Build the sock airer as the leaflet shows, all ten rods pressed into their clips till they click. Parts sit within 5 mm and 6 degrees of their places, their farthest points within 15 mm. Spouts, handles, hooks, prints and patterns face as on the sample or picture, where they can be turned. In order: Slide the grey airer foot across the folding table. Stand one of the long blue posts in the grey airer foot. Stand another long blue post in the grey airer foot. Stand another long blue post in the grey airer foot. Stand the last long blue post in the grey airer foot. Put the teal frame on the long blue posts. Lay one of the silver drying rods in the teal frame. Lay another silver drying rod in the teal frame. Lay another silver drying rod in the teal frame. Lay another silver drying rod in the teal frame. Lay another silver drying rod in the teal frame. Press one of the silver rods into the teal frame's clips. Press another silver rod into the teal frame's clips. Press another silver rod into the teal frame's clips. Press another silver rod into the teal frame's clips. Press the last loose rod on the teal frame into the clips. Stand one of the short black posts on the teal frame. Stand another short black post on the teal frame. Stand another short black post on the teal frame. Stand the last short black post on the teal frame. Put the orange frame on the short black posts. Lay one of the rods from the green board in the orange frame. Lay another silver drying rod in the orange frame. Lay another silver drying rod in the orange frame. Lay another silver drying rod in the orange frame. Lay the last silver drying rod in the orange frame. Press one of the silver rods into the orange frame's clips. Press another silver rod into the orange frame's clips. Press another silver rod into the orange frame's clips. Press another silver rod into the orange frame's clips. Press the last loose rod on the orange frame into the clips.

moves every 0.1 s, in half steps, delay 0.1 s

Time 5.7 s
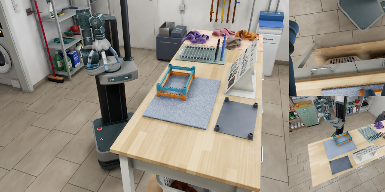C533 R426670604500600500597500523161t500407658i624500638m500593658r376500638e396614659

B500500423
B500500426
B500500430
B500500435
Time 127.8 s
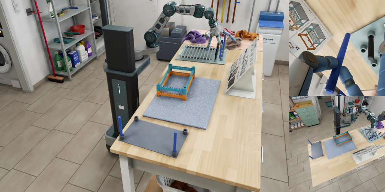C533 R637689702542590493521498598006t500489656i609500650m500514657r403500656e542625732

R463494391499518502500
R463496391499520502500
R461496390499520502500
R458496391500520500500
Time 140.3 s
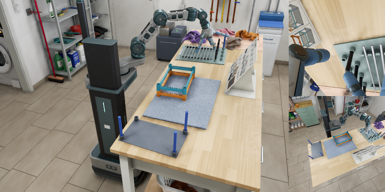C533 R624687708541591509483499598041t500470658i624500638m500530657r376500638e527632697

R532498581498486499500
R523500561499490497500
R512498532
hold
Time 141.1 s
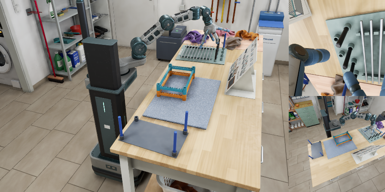C533 R631687724541590511474500597041t500470658i624500638m500530657r376500638e534641702

B511500499
B522500497
B534500496
B544500494
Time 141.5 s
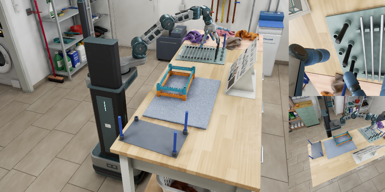C533 R633687730541590511474500597041t500470658i624500638m500530657r376500638e538641710

B553499492
B559499491
B563499493
B565500495
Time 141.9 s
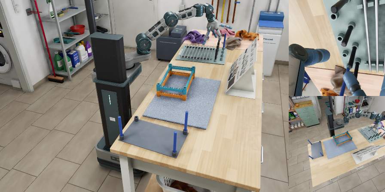C533 R643687748542590510476500597041t500470658i624500638m500530657r376500638e548641731

B564500494
B562499493
B557499492
B550500495
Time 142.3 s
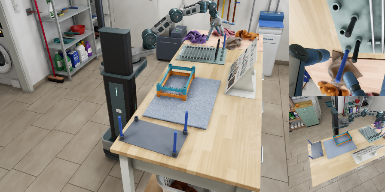C533 R655687769542590509479500598041t500470658i624500638m500530657r376500638e559641754

B541500498
B531500497
B519500497
B508500499
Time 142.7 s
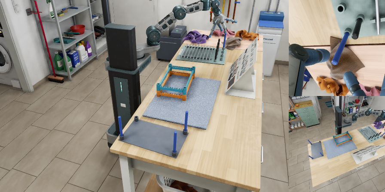C533 R662687783542590509479500598041t500470658i624500638m500530657r376500638e564641767

hold
hold
hold
hold
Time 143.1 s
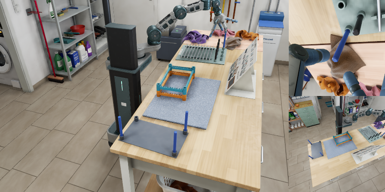C533 R662687783542590509480500598041t500470658i624500638m500530657r376500638e565641767

R504516500t500505500m500496500
R511532501
R514544503t500506500m500496501
R513544505t500506500m500496501
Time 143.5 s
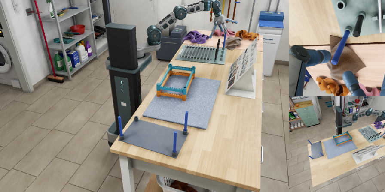C533 R663691784542590509479500598033t500475658i624500638m500527657r376500638e566643767

R511544504t500506500m500495500
R512542502t500506500m500494500
R509538500t500506500m500494500
R507528499t500506500m500494500
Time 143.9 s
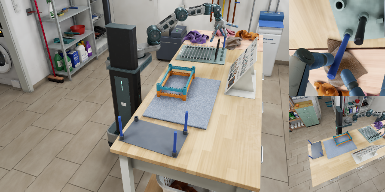C533 R666700784542590509479500598020t500482658i624500638m500521658r376500638e568646768

R503516499t500506500m500494500
Rt500506500m500494500
Rt500507496m500490495
Rt500520486i497500502m500469479r503500503
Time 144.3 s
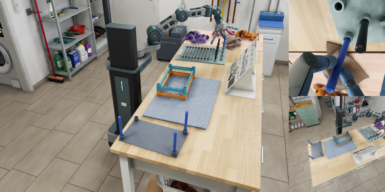C533 R667703784542590509479500598011t500488659i624500638m500517659r376500638e568646768

Rt500531475i494500505m500454459r506500505
Rt500533473i493500506m500451453r507500506
Ri493500505r507500505
R500490500i493500505r507500505
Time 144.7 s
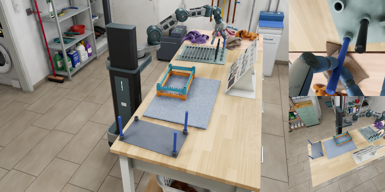C533 R667703784542590509479500598006t500490656i618500643m500515657r382500643e568646768

R500472500i493500505r507500505
R496458500500502500500i493500505r507500505
R489450499502504501500i493500505r507500505
R472454505503508502500t500531475i493500504r507500504
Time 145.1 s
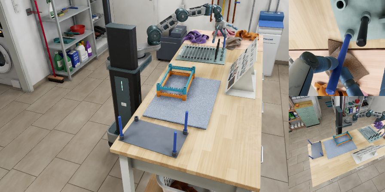C533 R666697784542590509480500598006t500490656i609500649m500515657r390500649e568645767

R447466511505514503500i493500504r507500504
R418480515507518504500
R397488508508522502500i494500503m500452453r506500503
R390492488508526502500
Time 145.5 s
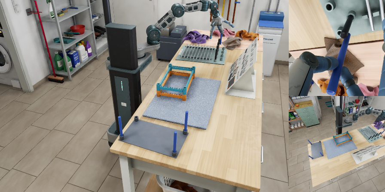C533 R654691787542591509491495599006t500490656i602500654m500515657r398500654e552630771

R392492468507526504500
R400492450506526506500i498500501r503500501
R410492432504526505500
R418492421502528504500
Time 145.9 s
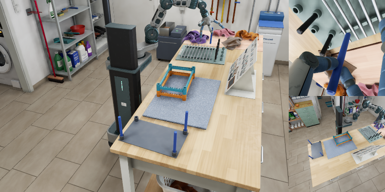C533 R632689780543590506510489599006t500490656i598500656m500515657r402500656e530619770

R425490414502528504500
R431490410502526504500
R434490405501526503500
R437490404500528504500
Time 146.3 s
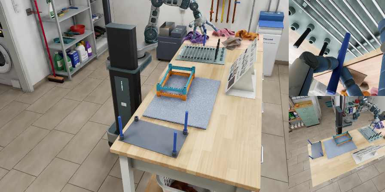C533 R616687762543590500529487595006t500490656i598500656m500515657r403500656e515615768

R436490406500528504500t500531476m500451452
R436490406499528502500
R434490405499528502500
R434490405498528503500
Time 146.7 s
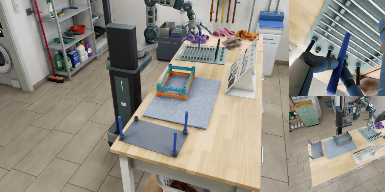C533 R601684743541591491548487587006t500490656i598500656m500515657r403500656e505614768

R436490406498528503500
R436490406498528503500
R436488406496530502500
R438488407496530502500
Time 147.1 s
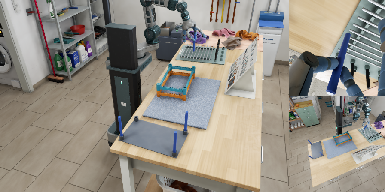C533 R587682723538591482565488575006t500490656i598500656m500515657r403500656e499615770

R437488409496528502500
R436488406496528502500
R436490406497530505500
R437490409497530505500
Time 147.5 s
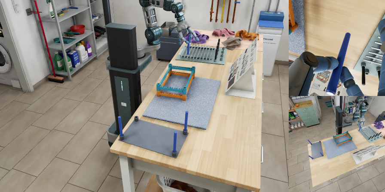C533 R573680704532591473579490561006t500490656i598500656m500515657r403500656e500616771

R437490409495530504500t500530477m500451451
R436488406495528504500
R436488406495528504500
R438488407497530505500
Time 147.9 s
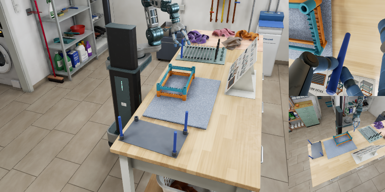C533 R558677685523591465590494543006t500490656i598500656m500515657r403500656e506616767

R437490409497530505500
R439490410497528505500
R439490410495528504500
R446490421496526502500
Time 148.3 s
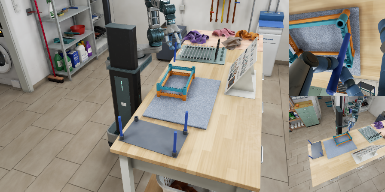C533 R544675666512591460597498523006t500490656i598500656m500515657r403500656e511615757

R459492440498520503500
R473494462499512502500
hold
Rm500451450
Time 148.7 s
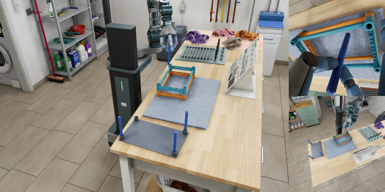C533 R536674654505591459599499511006t500490656i598500656m500515657r403500656e513614751

hold
R500500500499500502500
hold
hold
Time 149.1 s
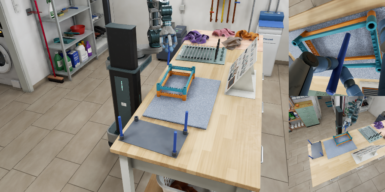C533 R536674654505591458599500511006t500490656i598500656m500515657r403500656e513614751

R502500501
B496500500
B488500501
B478500502
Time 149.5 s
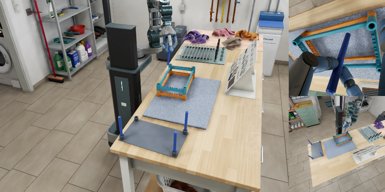C533 R536674654505591458599500511006t500490656i598500656m500515657r403500656e512614749

B469500503
B461500505
B454500506
Rt500530478m500451449 B448500507
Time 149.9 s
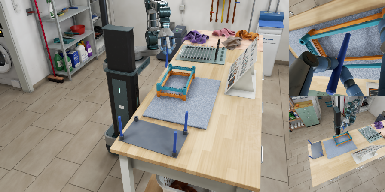C533 R531674641505591458599500512006t500490656i598500656m500515657r403500656e506614735

B443500507
B438499508
B434499508
B432499507
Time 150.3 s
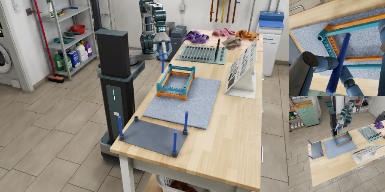C533 R523674619506591458599500514006t500490656i598500656m500515657r403500656e495614711

B431500505
B431500506
B432500508
B435499509
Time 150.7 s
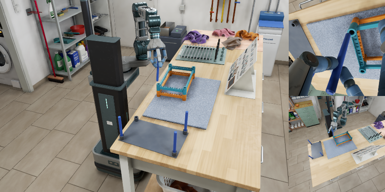C533 R513674591507591458599500516006t500490656i598500656m500515657r403500656e484614683

B439499508
B444500505
B449500503
B456500505
